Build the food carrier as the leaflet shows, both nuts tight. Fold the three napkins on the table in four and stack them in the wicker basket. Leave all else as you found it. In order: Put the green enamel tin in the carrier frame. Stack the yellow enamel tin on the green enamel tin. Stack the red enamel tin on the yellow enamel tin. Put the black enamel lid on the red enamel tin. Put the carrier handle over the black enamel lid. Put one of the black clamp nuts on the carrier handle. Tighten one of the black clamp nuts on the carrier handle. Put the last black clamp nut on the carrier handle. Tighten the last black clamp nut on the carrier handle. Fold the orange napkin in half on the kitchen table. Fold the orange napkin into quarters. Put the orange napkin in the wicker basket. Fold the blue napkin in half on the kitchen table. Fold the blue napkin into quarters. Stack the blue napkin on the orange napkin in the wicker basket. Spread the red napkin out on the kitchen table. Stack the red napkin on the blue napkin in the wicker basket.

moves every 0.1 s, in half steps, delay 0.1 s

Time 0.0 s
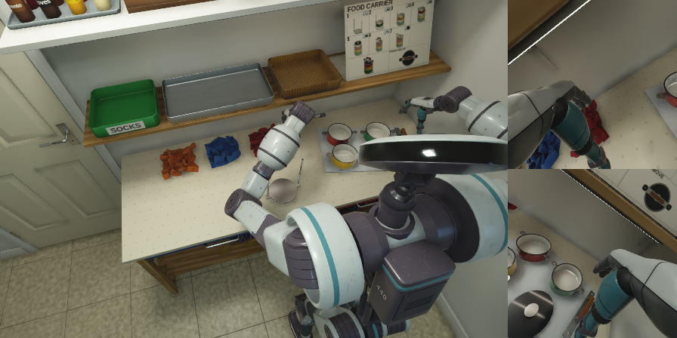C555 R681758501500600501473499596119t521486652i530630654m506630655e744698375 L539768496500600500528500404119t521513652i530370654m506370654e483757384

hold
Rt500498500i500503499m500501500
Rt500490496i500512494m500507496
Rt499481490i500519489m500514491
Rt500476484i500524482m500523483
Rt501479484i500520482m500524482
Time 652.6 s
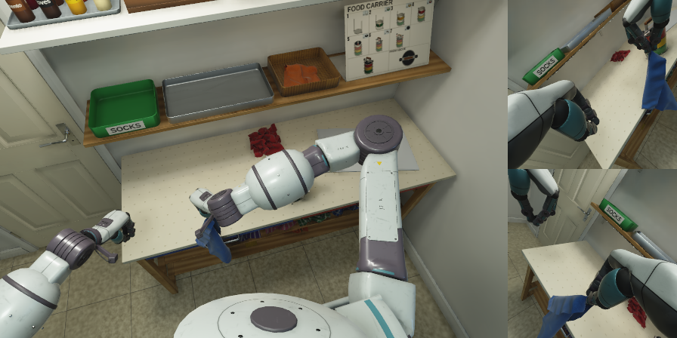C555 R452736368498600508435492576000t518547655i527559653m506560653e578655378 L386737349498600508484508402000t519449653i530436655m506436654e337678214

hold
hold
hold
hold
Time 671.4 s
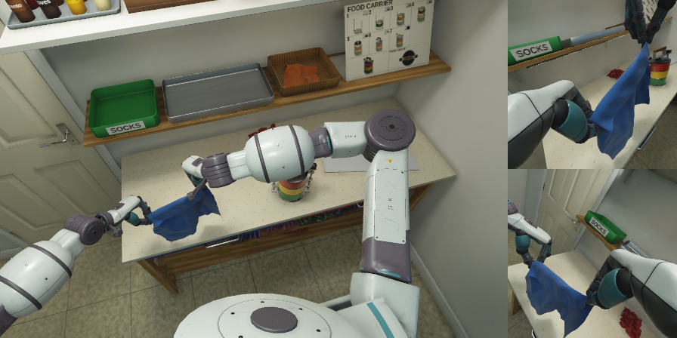C555 R446717386493599508435489575000t518547655i527559653m506560653e582648375 L394750371533594509488513402000t522455654i532437655m506441653e335679237

R509532461501500496500e492504503 L486468454501502525500
R506534457501500496500e489502504 L489470451501502525500
R505532454501500496500e485506505 L491468450500500523500
R502534453e481510507 L492470450498500524500
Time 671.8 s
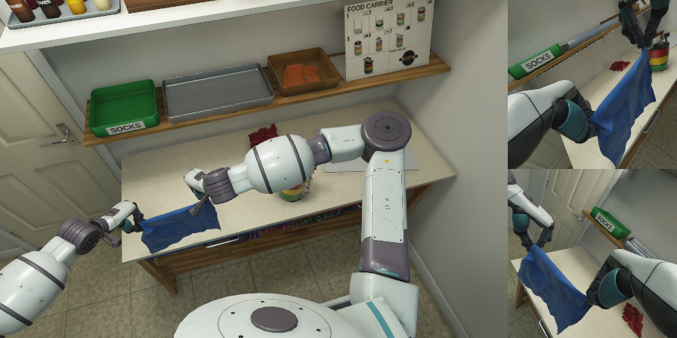C555 R448724378495600509435490576000t518547655i527559653m506560653e580649376 L390744361515598509486511402000t522455654i532437655m506441653e336677227

R501532455501500496500e477506506 L496468453500500523500
R501526461 L499476462499502520500
R501518472 L501482472498502513500
R501510485499500498500 L501492485498500507500
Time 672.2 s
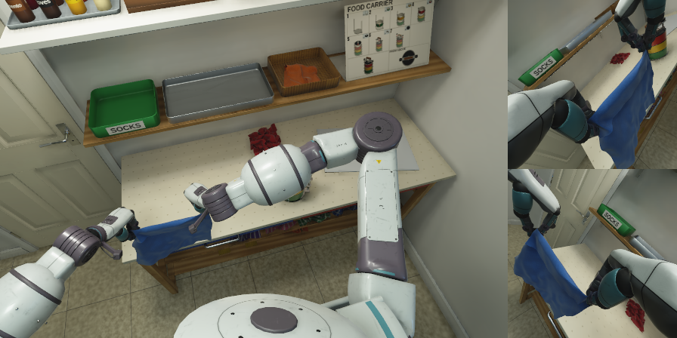C555 R449730369497600509435492575000t518547655i527559653m506560653e576651377 L389738352500600509484509402000t522454654i532437655m506441653e336677218

hold
hold
hold
hold
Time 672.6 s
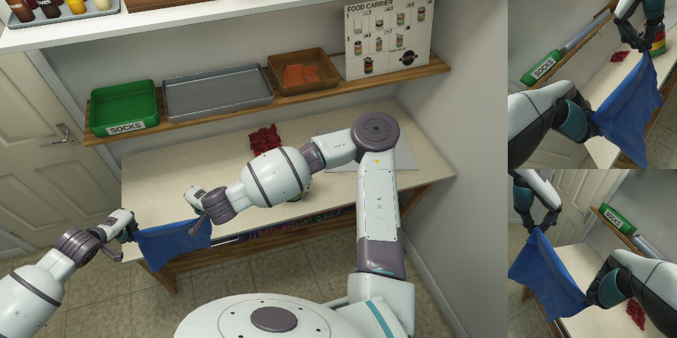C555 R449731367498600509435492575000t518547655i527559653m506560653e575652377 L389738350498600508484508402000t522454654i532437655m506441653e336676217

hold
hold
hold
hold
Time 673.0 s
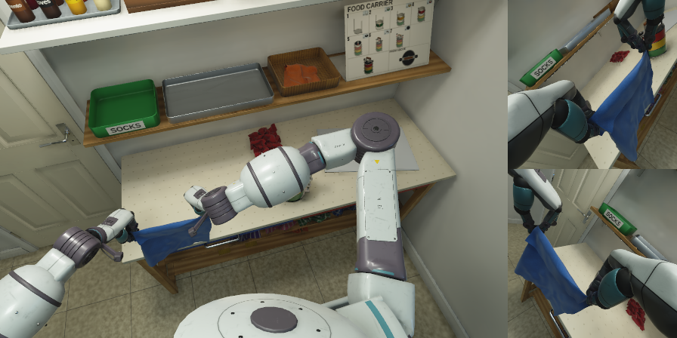C555 R449731367498600509435492575000t518547655i527559653m506560653e575652377 L389738350498600508484508402000t522454654i532437655m506441653e336676217

hold
hold
hold
hold
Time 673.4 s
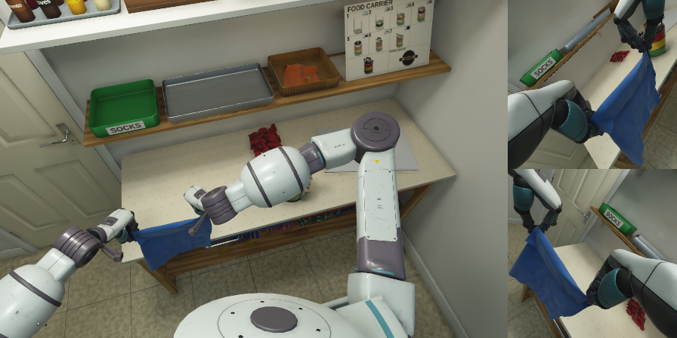C555 R449731367498600509435492575000t518547655i527559653m506560653e575652377 L389738350498600508484508402000t522454654i532437655m506441653e336676217

hold
hold
hold
hold
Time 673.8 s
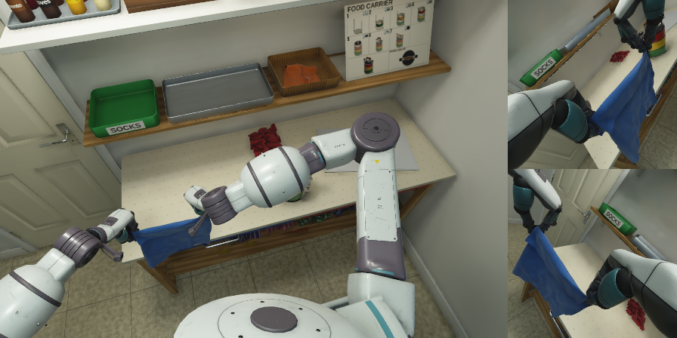C555 R449731367498600509435492575000t518547655i527559653m506560653e575652377 L389738350498600508484508402000t522454654i532437655m506441653e336676217

hold
hold
hold
hold
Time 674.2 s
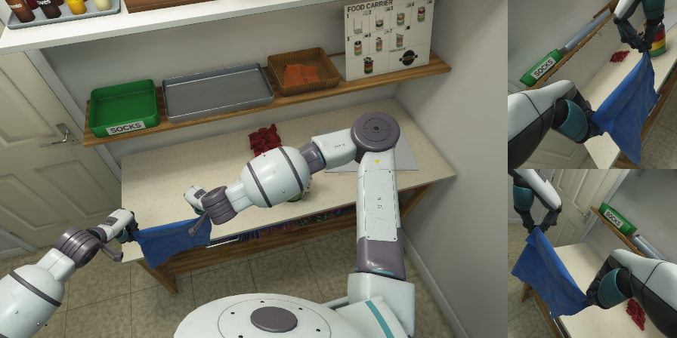C555 R449731367498600509435492575000t518547655i527559653m506560653e575652377 L389738350498600508484508402000t522454654i532437655m506441653e336676217

hold
hold
hold
hold
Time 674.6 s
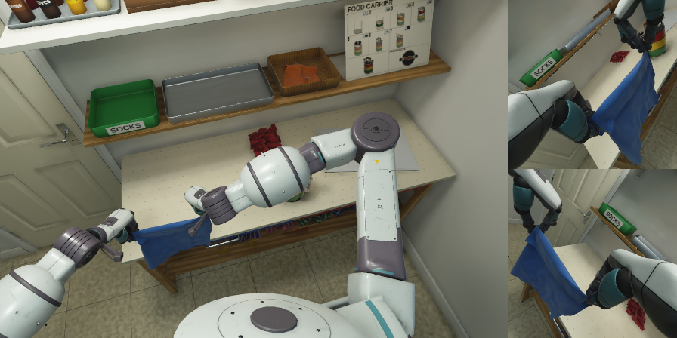C555 R449731367498600509435492575000t518547655i527559653m506560653e575652377 L389738350498600508484508402000t522454654i532437655m506441653e336676217

hold
hold
hold
hold
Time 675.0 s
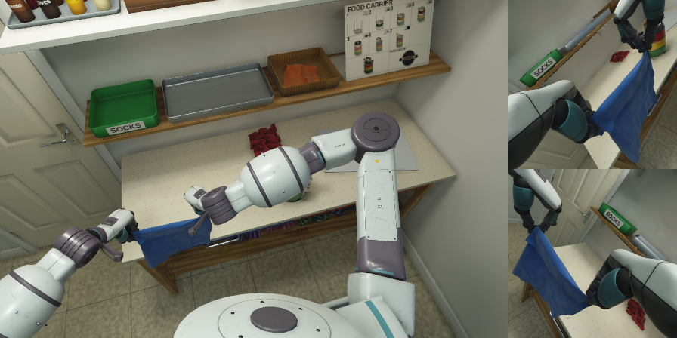C555 R449731367498600509435492575000t518547655i527559653m506560653e575652377 L389738350498600508484508402000t522454654i532437655m506441653e336676217

hold
hold
hold
hold
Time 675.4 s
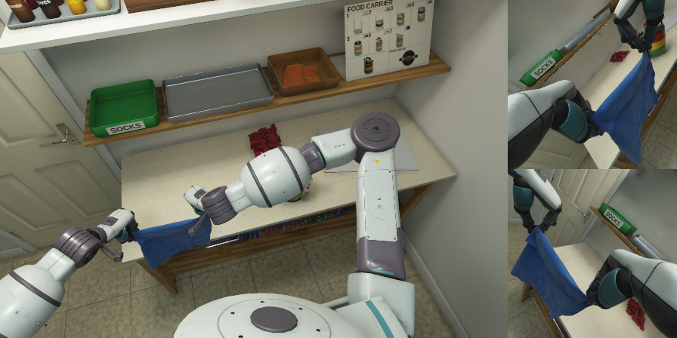C555 R449731367498600509435492575000t518547655i527559653m506560653e575652377 L389738350498600508484508402000t522454654i532437655m506441653e336676217

hold
hold
hold
hold
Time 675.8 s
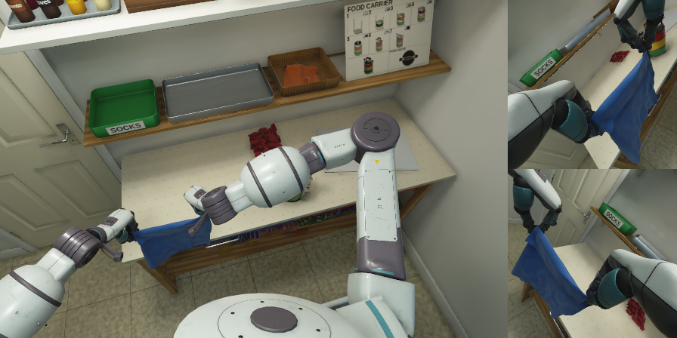C555 R449731367498600509435492575000t518547655i527559653m506560653e575652377 L389738350498600508484508402000t522454654i532437655m506441653e336676217

hold
hold
hold
L500500500499496504500
L502500499501492508500
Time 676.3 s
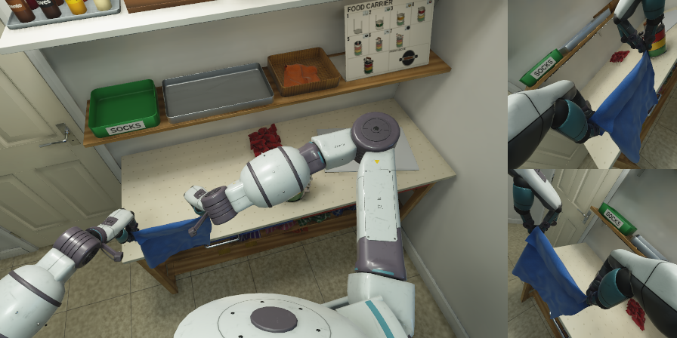C555 R449731367498600509435492575000t518547655i527559653m506560653e575652377 L389738350498600508484508402000t522454654i532437655m506441653e336676217

L504500501500488513500
R500500500 L504500501500482517500
L506500500500480519500
L507500502501480521500e495490538
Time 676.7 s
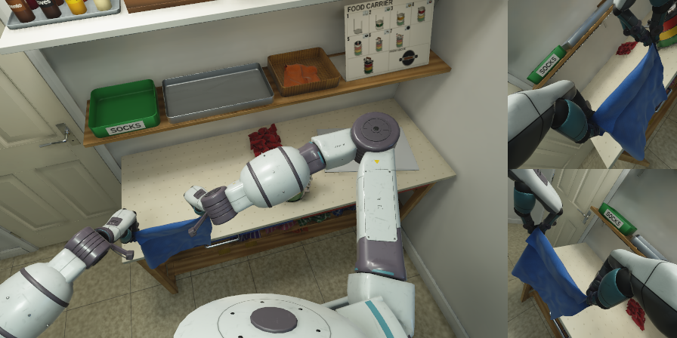C555 R449731367498600509435492575000t518547655i527559653m506560653e575652377 L389738350489599507492507401000t522454654i532437655m506441653e336676220

L504500501501480521500
L504498501501480521500
L506500500500482519500
L506500500500482519500
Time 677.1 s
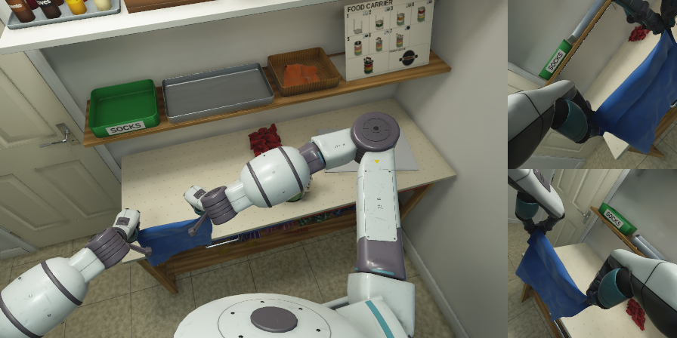C555 R449731367498600509435492575000t518547655i527559653m506560653e575652377 L389738350472596505508508401000t522454654i532437655m506441653e335675229

L504502501500484517500
L503502501500488513500
L503500501498494507500
hold
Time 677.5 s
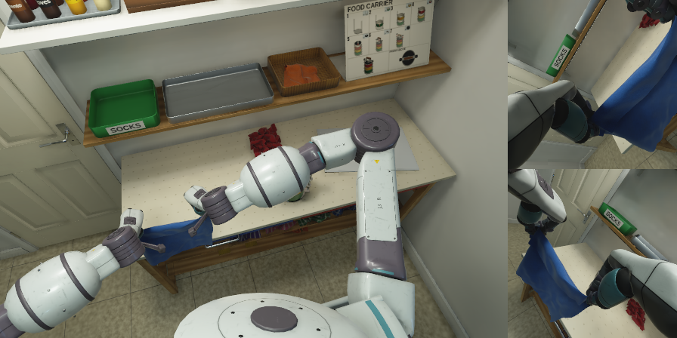C555 R449731368498600509435492575000t518547655i527559653m506560653e575652377 L390738350463593502517509402000t522454654i532437655m506441653e336674239

hold
hold
hold
hold
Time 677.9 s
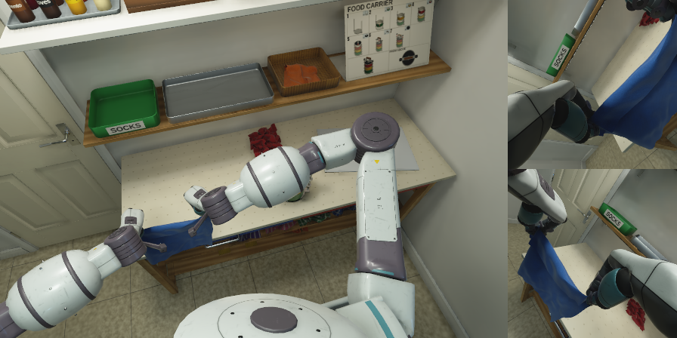C555 R449731367498600509435492575000t518547655i527559653m506560653e575652377 L390738350462593501517508402000t522454654i532437655m506441653e336674240

hold
hold
hold
hold
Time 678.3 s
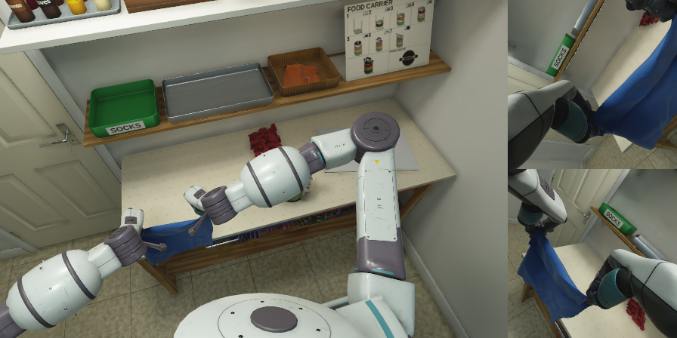C555 R449731367498600509435492575000t518547655i527559653m506560653e575652377 L390738350462592501517508402000t522454654i532437655m506441653e336674240

hold
R500506500 L500508500
R499510498499500503500 L500518500
R499520496 L500530500
R499524498498500505500 L501538502
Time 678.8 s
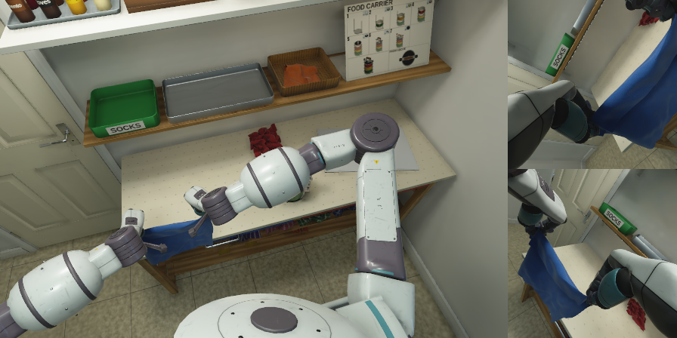C555 R449732367498600509435492575000t518547655i527559653m506560653e575653378 L390739350462592501517508402000t522454654i532437655m506441653e336674240

R500530500 L499540503e501506508
R503532501499500503500 L499540504e502506512
R501536502 L500538506e500506513
R501538504e501522504 L501540508
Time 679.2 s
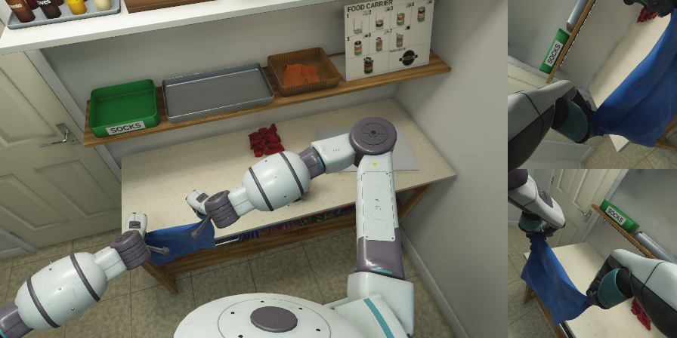C555 R449738367495600507435492576000t518547655i527559653m506560653e576658378 L390747351462592501517508402000t522454654i532437655m506441653e336676242

R504538511e505522502 L502534516
R506526521501500502500e513516500 L504524524
R510522528e516514498 L510520528
R512512534e520506497 L514510533
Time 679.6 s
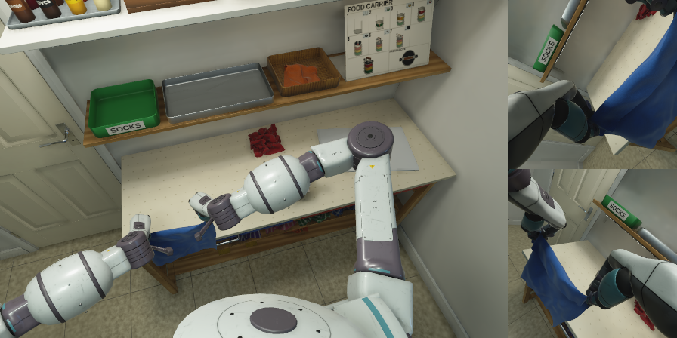C555 R449745369495600507435491576000t518547655i527559653m506560653e577663379 L390755354462592501517508402000t522454654i532437655m506441653e336677247

R512504540 L513502536
R512506540 L514506533
R510506539 L512506534503500501500
R509506537501500502500 L510506533
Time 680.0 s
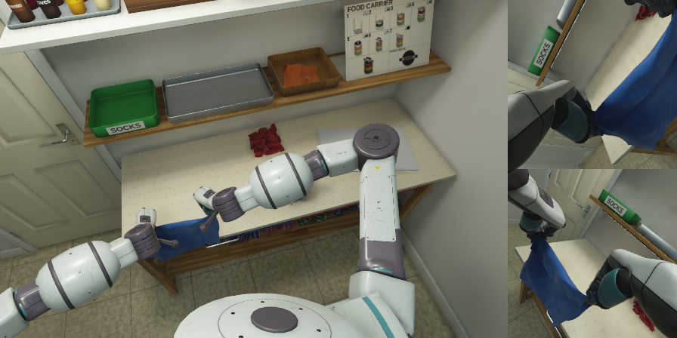C555 R452747377495600507435491576000t518547655i527559653m506560653e581664378 L393756361462592501517508402000t522454654i532437655m506441653e338678256

R510508539e516502496 L510508533
R507508538503500501500 L508506533502500499500
R505506532503500501500 L508506527
R503506520 L502504518
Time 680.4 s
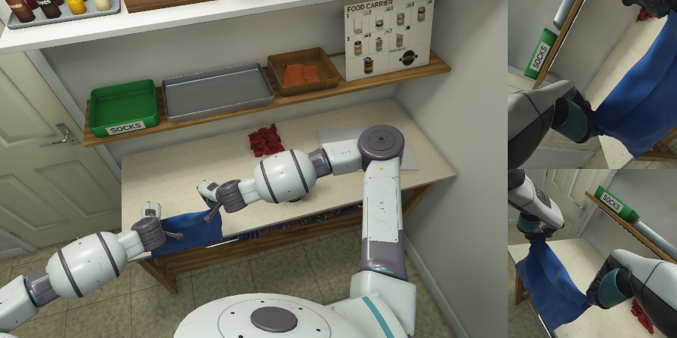C555 R453749386494600508435490575000t518547655i527559653m506560653e584664378 L395758368462592502517509402000t522454654i532437655m506441653e339679264

R502502510 L503502508503500501500
R501500504 L501500502
R500500500
hold
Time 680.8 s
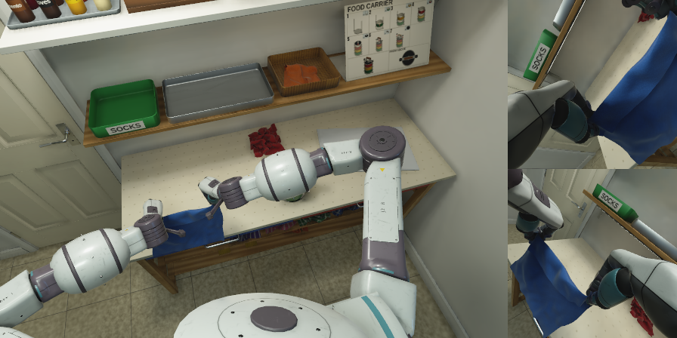C555 R454749389494599508435490575000t518547655i527559653m506560653e585665377 L395758371461592503517510402000t522454654i532437655m506441653e340679266

hold
hold
hold
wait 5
R502500495 L502500493
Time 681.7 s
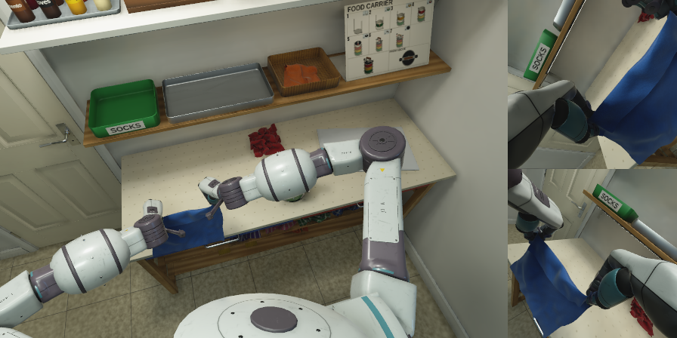C555 R454749388494599508435490575000t518547655i527559653m506560653e585666377 L395758371461592503517511402000t522454654i532437655m506441653e340679266

R503500486 L503502486
R505500479 L505504479499500498500
R508502474499500498500e502496499 L508510474497500499500
R508506474497500499500e500496500 L508516476
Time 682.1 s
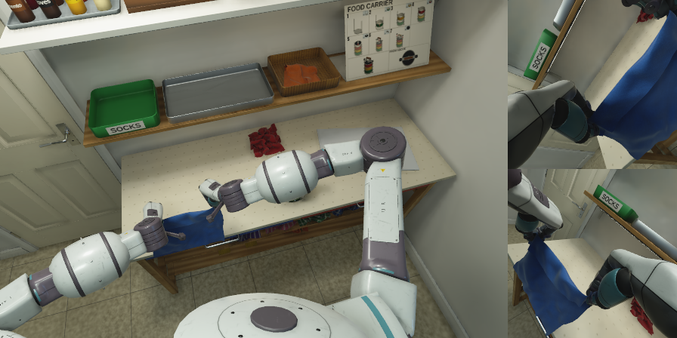C555 R455750385494599508435490575000t518547655i527559653m506560653e586666377 L396759368462592503517510402000t522454654i532437655m506441653e340680264

R505508479497500499500 L506522481
R503514486 L504528488e500504500
R501514496 L501528496
R498514507 L498524507
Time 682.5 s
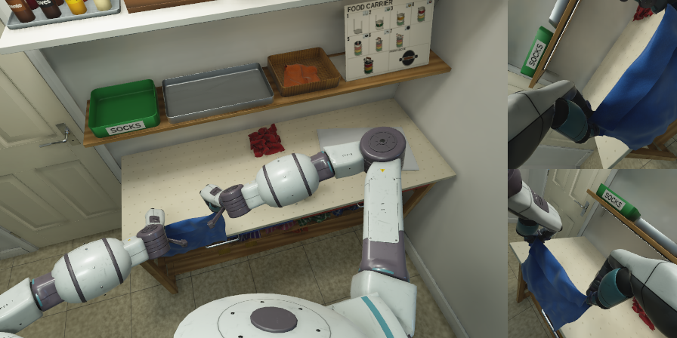C555 R456751381494600507435491576000t518547655i527559653m506560653e586666377 L397764364462592502517510402000t522454654i532437655m506441653e339681263

R495516517500500500500 L497522516
R492508526503500501500 L494512525
R493504528 L491506529502500499500
R494502524501500502500 L494502524
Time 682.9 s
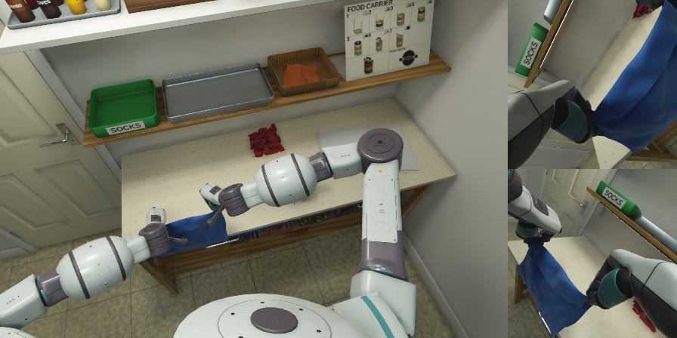C555 R455754385494600508435490575000t518547655i527559653m506560653e585668378 L396768368462592502517509402000t522454654i532437655m506441653e340683266

R495500517 L495500517
R497500510 L496500508
L499498503
R500500500 L500500500
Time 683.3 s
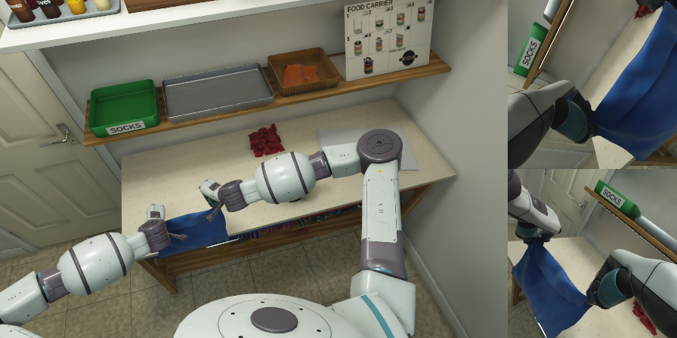C555 R454754389493599508435490575000t518547655i527559653m506560653e585669378 L395768371462592503517510402000t522454654i532437655m506441653e341683267

hold
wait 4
R498504507 L498500505502502499500
R495508517503500501500 L496504512
R491514529503500503500e494508502 L492508520504502499500
